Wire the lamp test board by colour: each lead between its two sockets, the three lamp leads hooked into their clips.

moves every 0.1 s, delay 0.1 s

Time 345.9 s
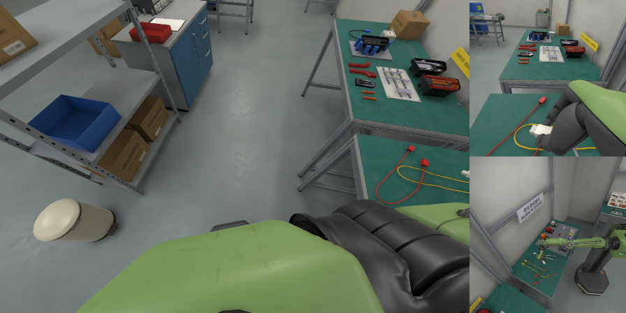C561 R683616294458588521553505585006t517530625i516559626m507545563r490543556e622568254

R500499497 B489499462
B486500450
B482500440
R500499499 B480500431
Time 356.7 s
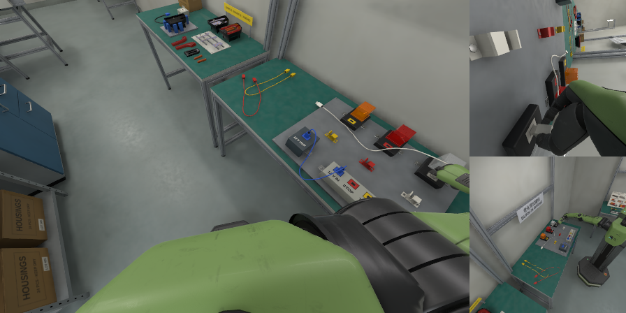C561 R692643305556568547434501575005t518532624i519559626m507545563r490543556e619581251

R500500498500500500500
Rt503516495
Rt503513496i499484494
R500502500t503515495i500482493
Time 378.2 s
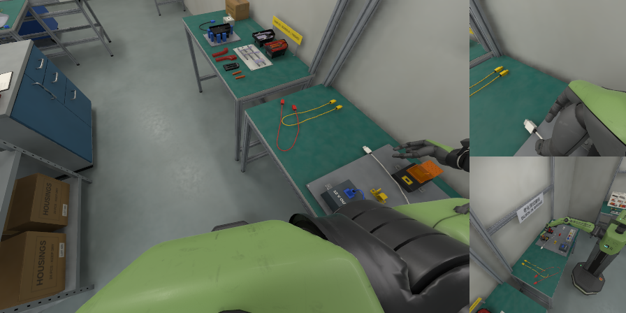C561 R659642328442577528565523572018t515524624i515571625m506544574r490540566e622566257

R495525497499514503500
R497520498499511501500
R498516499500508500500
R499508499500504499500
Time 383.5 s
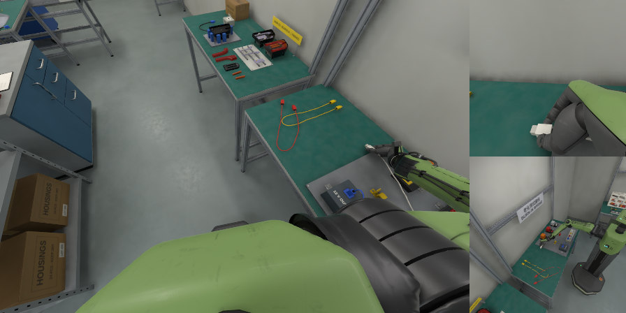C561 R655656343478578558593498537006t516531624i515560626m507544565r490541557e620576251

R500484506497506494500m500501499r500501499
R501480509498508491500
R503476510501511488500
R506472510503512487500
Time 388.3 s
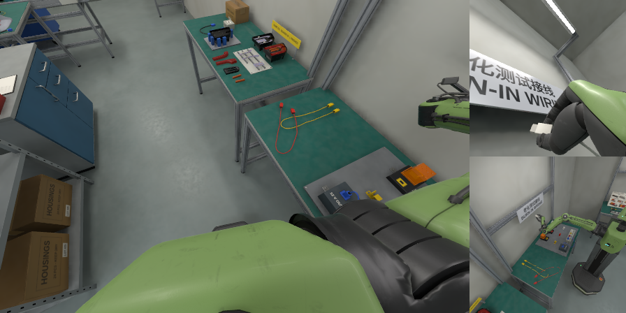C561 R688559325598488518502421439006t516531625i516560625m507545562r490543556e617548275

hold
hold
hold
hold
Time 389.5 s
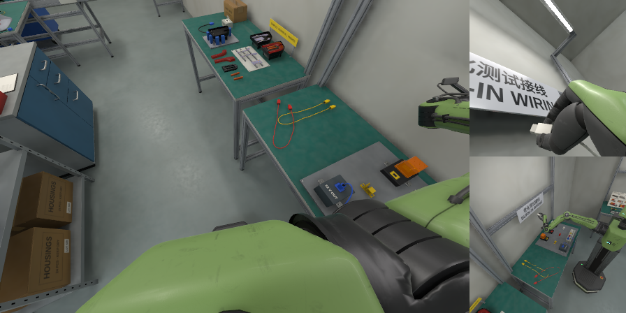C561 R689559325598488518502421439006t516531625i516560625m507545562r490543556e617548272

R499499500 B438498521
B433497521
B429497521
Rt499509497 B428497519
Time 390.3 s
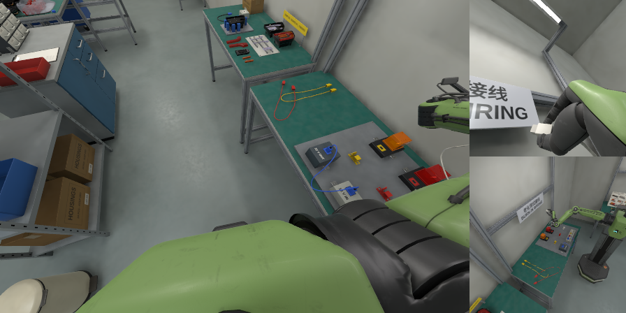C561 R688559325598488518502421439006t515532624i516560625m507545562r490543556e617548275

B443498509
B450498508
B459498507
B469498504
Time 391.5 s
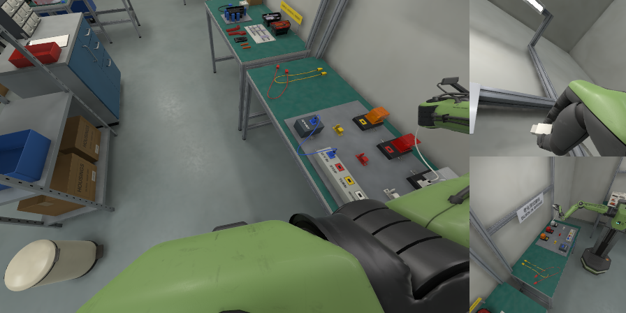C561 R689559324598488518502421439006t515532624i516560625m507545562r490543556e619548268

R500500498500500500500 B436503438
B437503441
B441503444
B449503450
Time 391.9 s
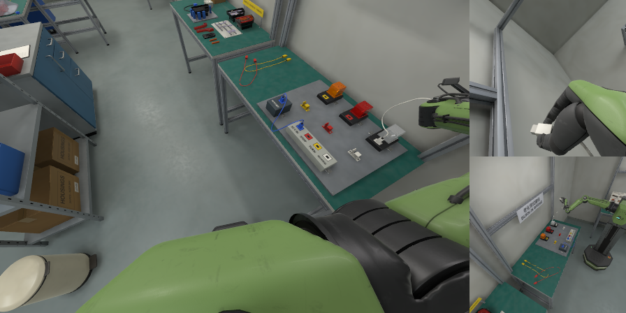C561 R689559324598488518502421439006t516531624i516560625m507545562r490543556e617548275

B460502460
B474502474
R497500505 B488501488
R496499507
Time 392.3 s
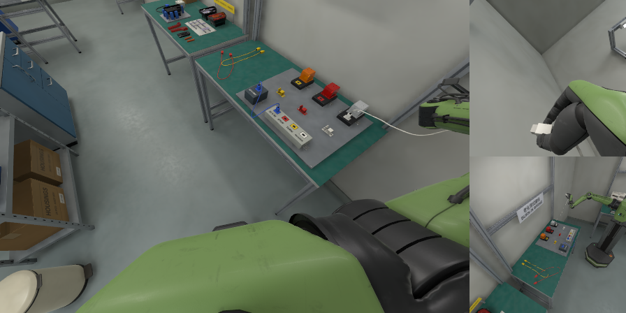C561 R689559325598488518502421439006t516531624i516560625m507545562r490543556e617548275

hold
hold
R500500498
hold
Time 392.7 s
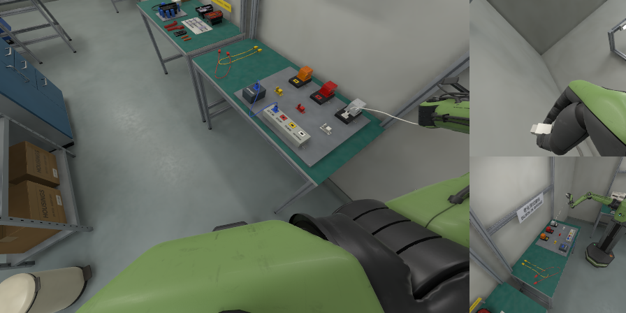C561 R689559325598488518502421439006t516531624i516560625m507545562r490543556e617548274

hold
hold
hold
hold
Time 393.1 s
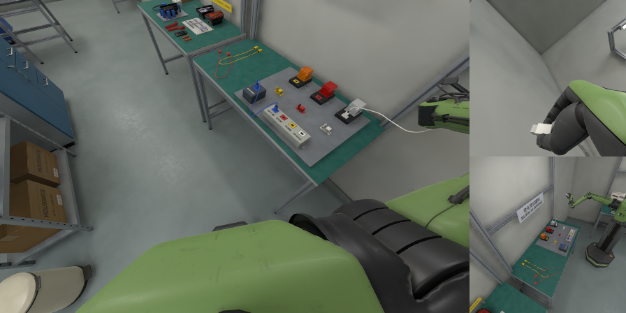C561 R689559325598489518502421439006t516531624i516560625m507545562r490543556e617548274

hold
B500500500
hold
hold
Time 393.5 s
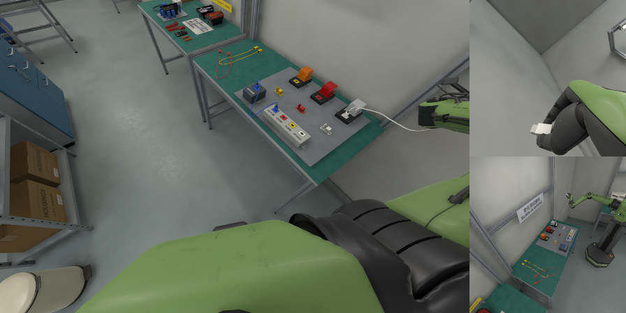C561 R689559325598489518502421439006t516531624i516560625m507545562r490543556e617548275

R485499516493500503500
R470499530486500505500
R461498537482499506500
R462499534482498506500t501510497i502490497
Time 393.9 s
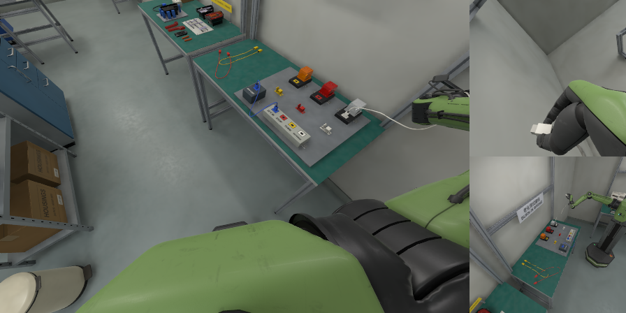C561 R681559332598495519506414450006t516531624i516560625m507545562r490543556e615544278

R463499532482498506500t501512497i502488497
R464499528481497506500t501514496i502486496
R463499526481497505500t500509498i501491497
R462498523482496504500t501511497i502489496
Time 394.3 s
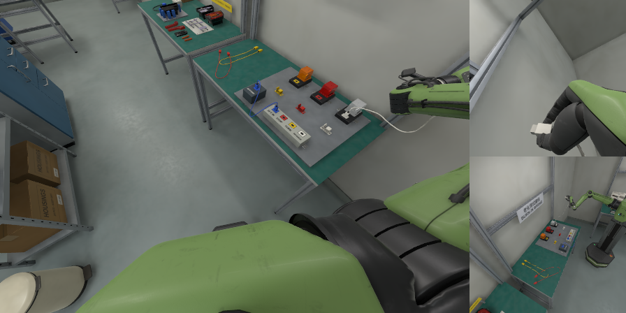C561 R666559345597509521515405474006t516532624i516560626m507545562r490543556e613538281

R462497521482496504500t500509498i501491497
R463498518482495504500
R464499516482494503500
R466500514482494502500
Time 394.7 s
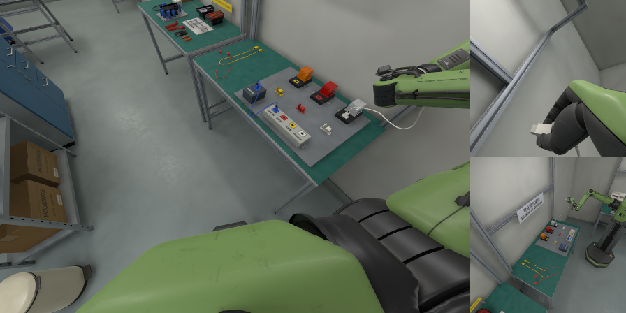C561 R650559353595520524521402500006t516531625i516560626m507545562r490543556e611533281

R466500512482493501500
R466500510482493501500
R467501508482492501500
R468503506483492500500
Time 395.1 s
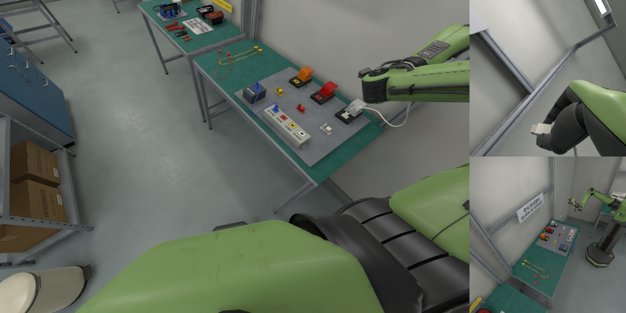C561 R637559357592528526521406527006t516531625i516560626m507545562r490543556e611529280

R469505505483491499500
R469505504483491499500
R470506503483490498500
R470507501484490497500
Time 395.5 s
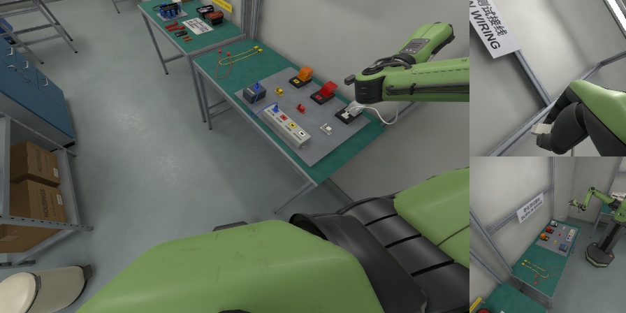C561 R624562359589534530515416552006t516531625i516560626m507545562r490543556e612527278

R471508500485490497500
R471509500485489497500
R472511499485489497500
R473513498485489496500
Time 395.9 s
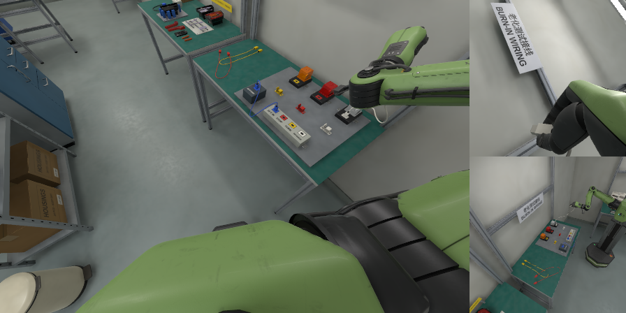C561 R612565359586537534503429570006t516531625i516560626m507545562r490543556e613528276

R473514498485488495500
R474515498485488495500
R474517497486488495500
R475519496486488495500
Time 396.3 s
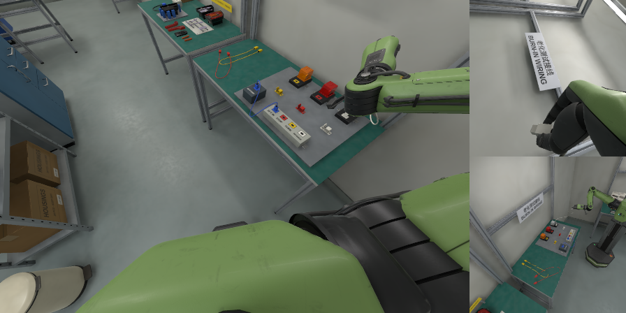C561 R601571359583539540486446583006t516531625i516560626m507545562r490543556e614530275

R476520496486487495500
R477521496486487495500
R479523495487487495500
R481524495487488494500
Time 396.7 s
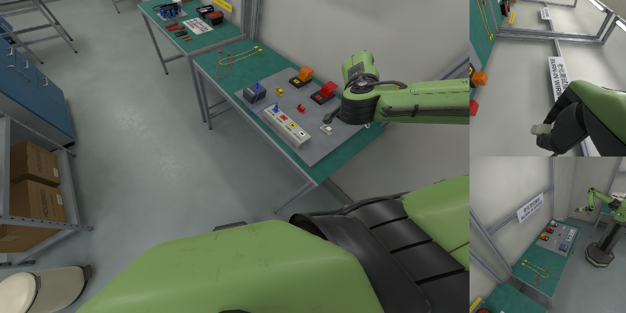C561 R591580357578541547467464587006t516531625i516560626m507545562r490543556e615534274

R483523496488489495500
R485521497490490495500
R489518497492492497500
R492514497494494498500
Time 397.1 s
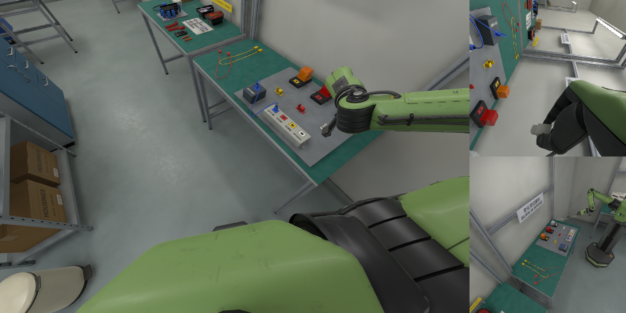C561 R585589356574543552451481585006t516531625i516560626m507545562r490543556e615535274

R496508498497496499500
hold
hold
hold
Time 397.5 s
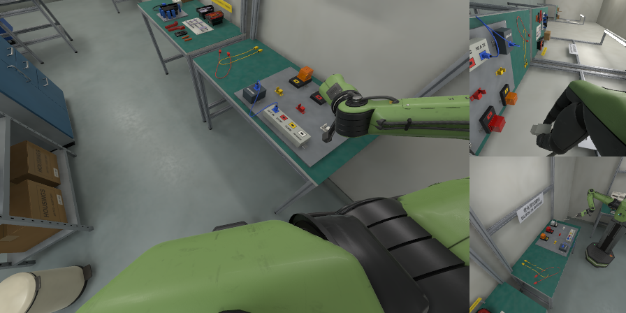C561 R583592355572544553447485584006t516531625i516560626m507545562r490543556e617538273

R499509505498499503500
R500518511496498505500
R499528516493498508500
R498533518492498510500t500511497i502489497
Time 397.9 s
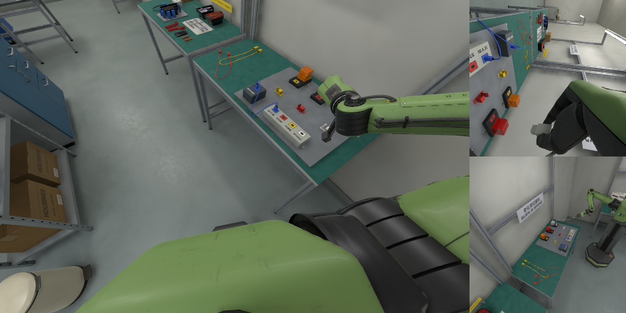C561 R583596358569550553446486583006t516531625i516560626m507545562r490543556e613532278

R496536517490498511500t500513496i502487496
R495535514490498511500t500515495i502485495
R495529510491498509500t501517495i503483494
R496521506493499507500t501518494i503482493
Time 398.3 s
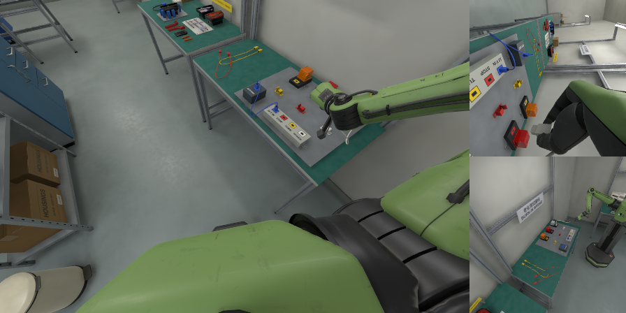C561 R581611364559566547446489583005t516532624i515560626m507545562r490543556e603525290

R498511503t501516495i503483494
Rt500510497i502489496
Rt500509498i502490497
hold
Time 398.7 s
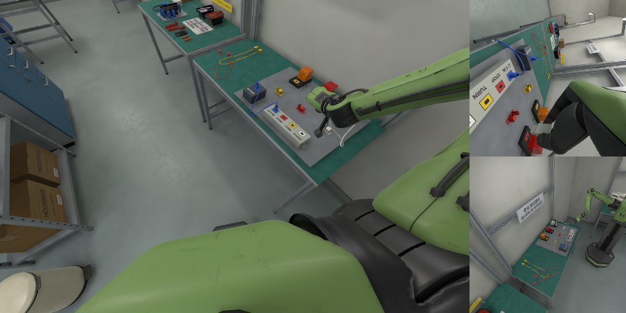C561 R580615365556570544446491584006t516532624i516560626m507545562r490543556e601525293

hold
Rt500510497
hold
R499504500e499504501
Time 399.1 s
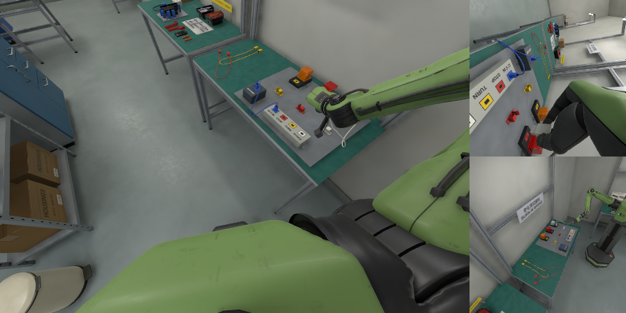C561 R580615365556570544446491584006t516532625i516560626m507545562r490543556e601525292

R499512500e499511501
R500520500e499520501
R500527500e497523503
R500531500e494523507
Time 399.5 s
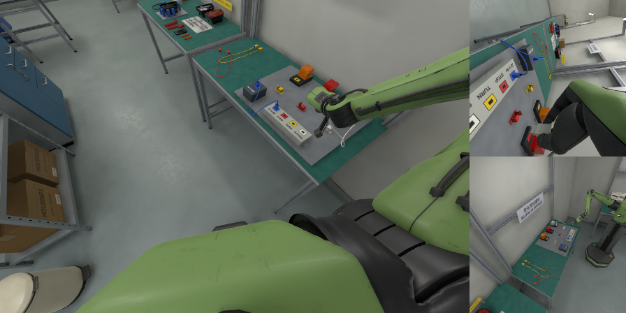C561 R580615365556570544446491584006t515532625i516560626m507545562r490543556e601526293

R500529500e495523505
R500526500e499523502
R500524500e500524500
R500524500e500523500
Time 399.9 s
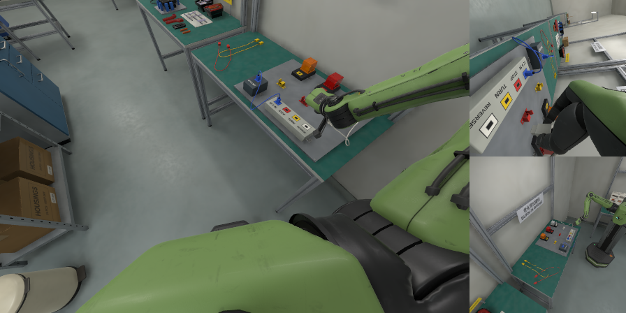C561 R580617365556571543447492584006t515532625i516560626m507545562r490543556e600526294

R500524500e500524500
R500523500e501524498
R500518500e505524494
R500511500e505516495
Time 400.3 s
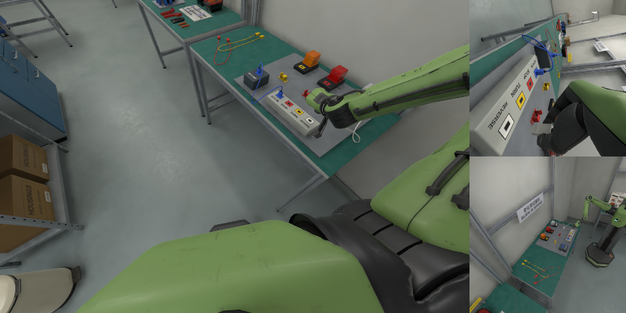C561 R580616365556570543446491584006t515532625i516560626m507545562r490543556e600526293

Re502506497
hold
R499499499t502510497i501490497
hold
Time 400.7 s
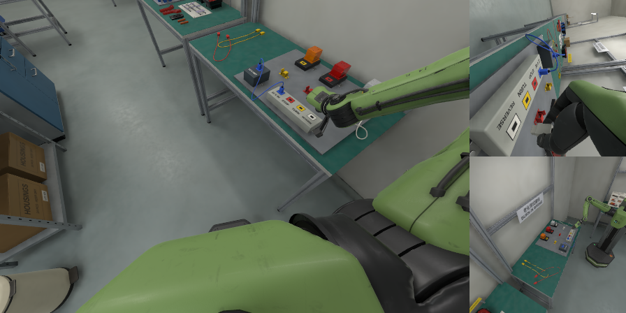C561 R580615365556570544446491584006t515532625i516560626m507545562r490543556e601525293

hold
hold
R498506498497499504500
R496512497495499507500
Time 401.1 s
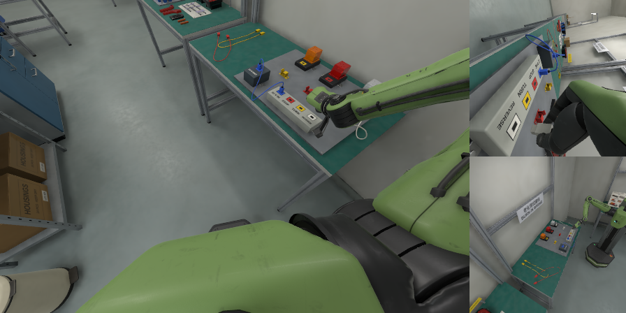C561 R580615365556571544446491584006t517532624i516560626m507545562r490543556e602525292

R498514498495500505500
R499514500496501502500
R500509501
Rt500509498
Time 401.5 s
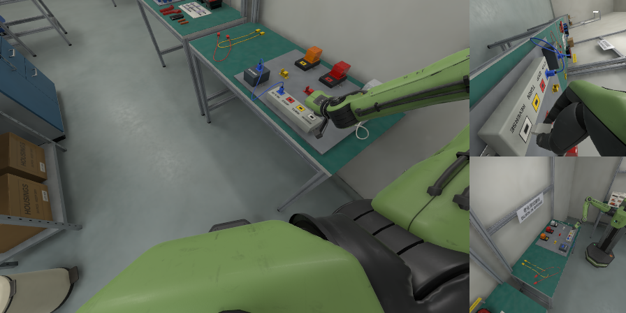C561 R579621364551577539447493584006t517532624i516560626m507545562r490543556e600526295

hold
hold
hold
hold
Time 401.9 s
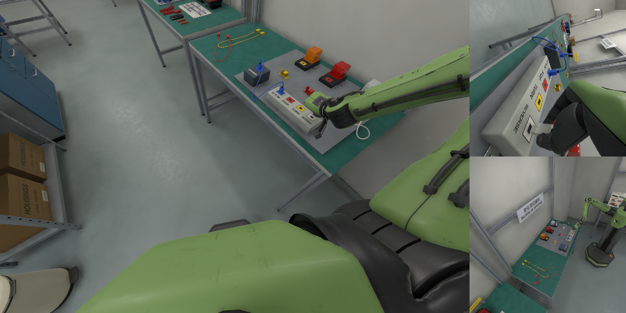C561 R579622364551577539447493584006t516532625i516560626m507545562r490543556e600526295

R499501501499500500500
R499503501
R499504501
R500504501499501500500
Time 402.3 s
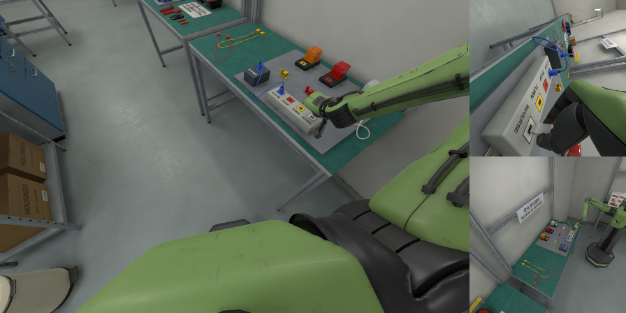C561 R579622365551577538447494584006t516532625i516560626m507545562r490543556e598525296

R500504500
R500503500
R499503500499500500500t500511497i502489497
R499504500t500513496i502487496
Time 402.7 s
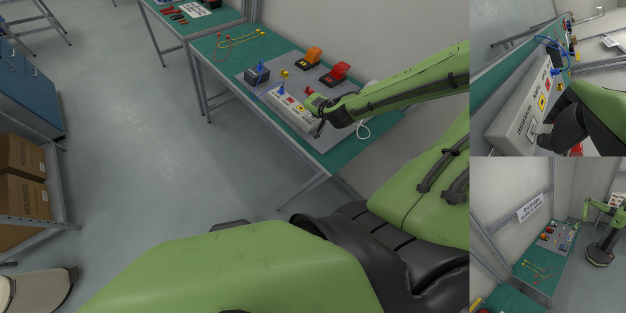C561 R579623365551577537447494585006t516532625i516560626m507545562r490543556e597525298

Rt501515496i502485495
Rt503516495i503483494
Rt504518494i503481493
Rt504520493i504480492
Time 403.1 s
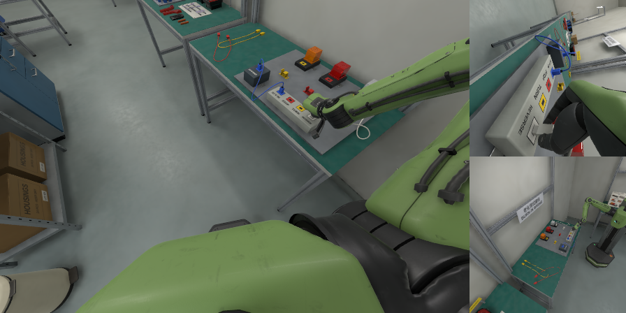C561 R579624365552577537448495585005t514532624i515560626m507545562r490543556e596525299

Rt504523492i504477490
R500502501499500500500t505527489i505472487
R501503500t505527489i503470486
Ri499470485
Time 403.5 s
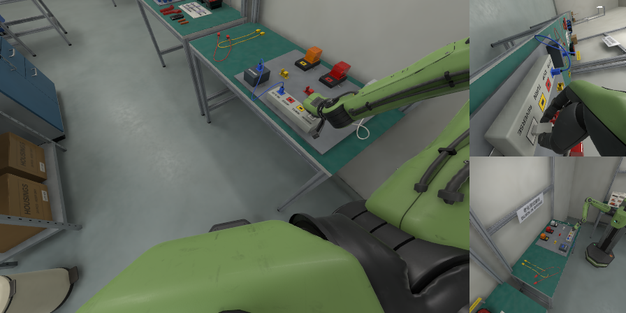C561 R579624365552577537448495585003t514534624i520560626m507545562r490543556e596525299

R501502499t507527489i503471486
R500502500
hold
R500503501
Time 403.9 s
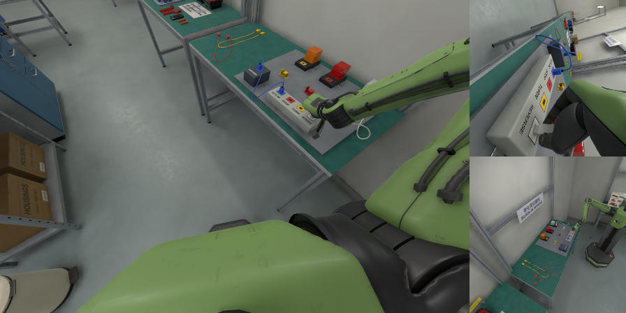C561 R579624365552578536448495585004t513533624i516560626m507545562r490543556e596525299

hold
R501503501
R501503500t509528488
R501503500499500500500
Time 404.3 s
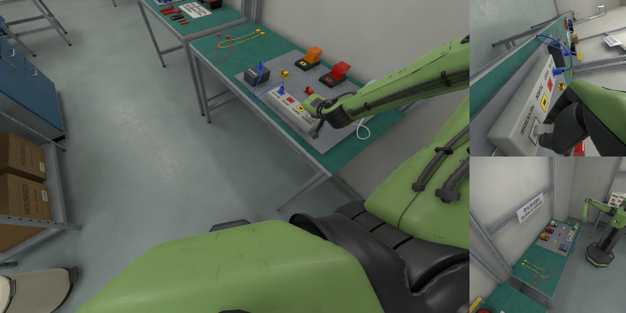C561 R579625365552578536448495585004t513533624i516560626m507545562r490543556e596525300

hold
hold
R502505501499501500500
R503507502
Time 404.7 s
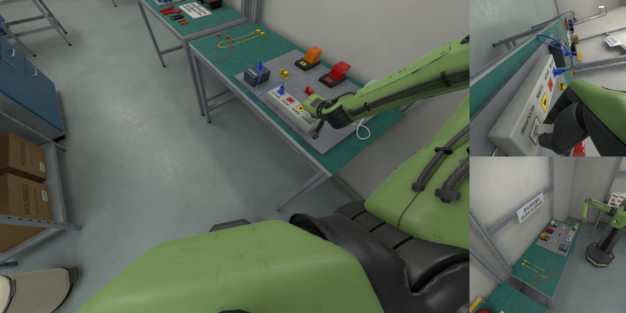C561 R579625365552578536447496585004t514533624i516560626m507545562r490543556e596525300

hold
hold
Rt508529488i505473488
hold
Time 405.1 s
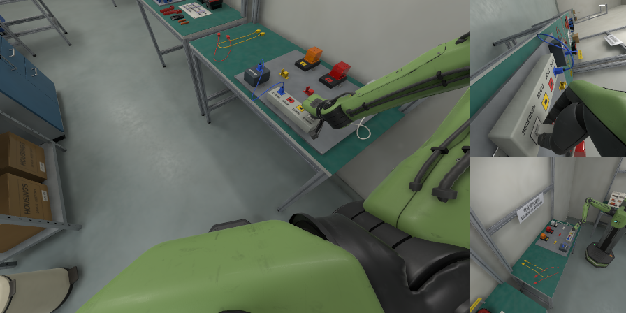C561 R580625366552577536448496585004t515533624i516559625m507545562r490543556e595525301

hold
hold
hold
hold
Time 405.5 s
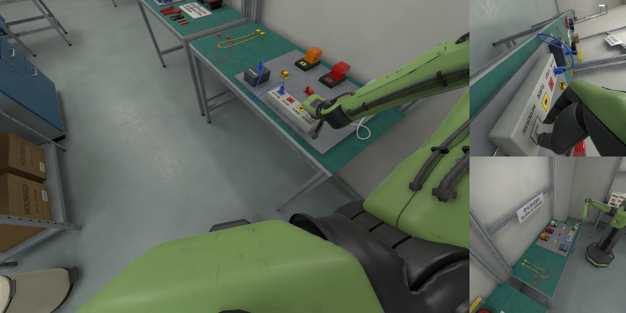C561 R580625366552577536448496585004t515533624i516559625m507545562r490543556e595525301

R503506500
R504507500499501500500
hold
hold
Rt503528488i505472486
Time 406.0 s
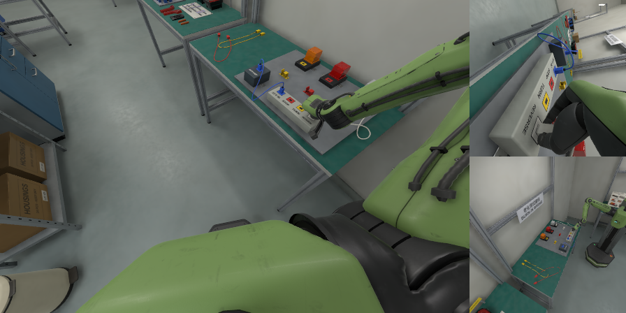C561 R580626365553577535449496586004t515533624i516559626m507545562r490543556e595526301

Rt502522492i503478491
R502504501499500500500t501508498i501492498
R502501501t501499500i500501500
R501500501t501498500i500502500
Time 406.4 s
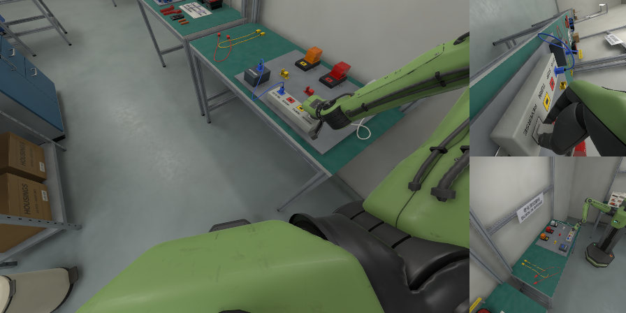C561 R580626365553577535448496585005t514532624i515560626m507545562r490543556e595526301

R501497500500500500500t501497500i500503500
R499486499503499500500t500496500i500503500
R498477498505498501500t500497500i500503500
R499482498504498501500m500500502r500499502
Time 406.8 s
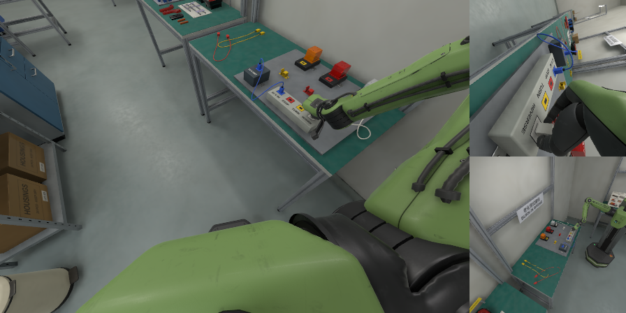C561 R579622365552577538447494585011t515528624i516564626m507545562r490543556e599525295

R500493499t501500500m500497504r500498506
Rm500499508r500497507
Rt500501500m500500506r500498507
Rm500500504
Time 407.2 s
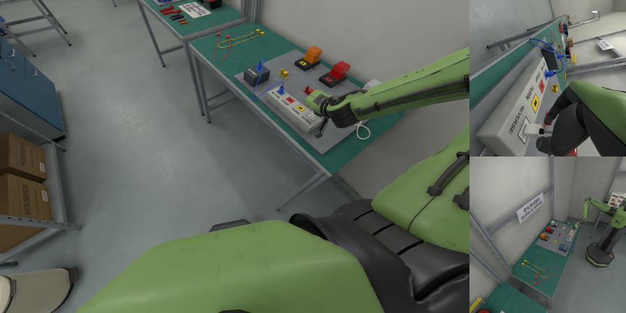C561 R579619364551576540446491584012t515528624i515565626m507543568r490541562e601525293

Rm499500502r500500503
Rm499500502
R501499500m500500502
Rm500500502
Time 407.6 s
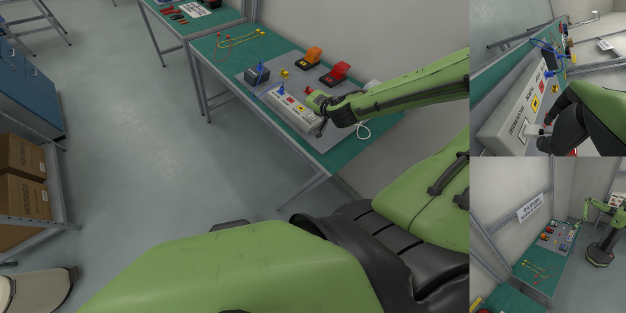C561 R579619365551576540446491584011t515528624i516566626m506543571r490540566e601525293

Rm500500502
Rm500500502
R499500500
Rt500505500i500494500
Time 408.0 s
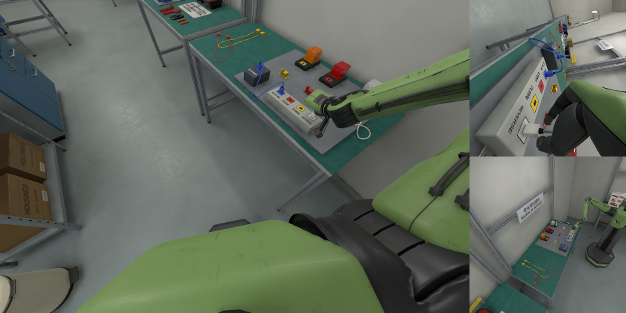C561 R579619364551576541446491584011t515528624i516566626m506543573r490540566e601526293

hold
Ri500493500
Rt500504500i500495499
R499500500t500501500
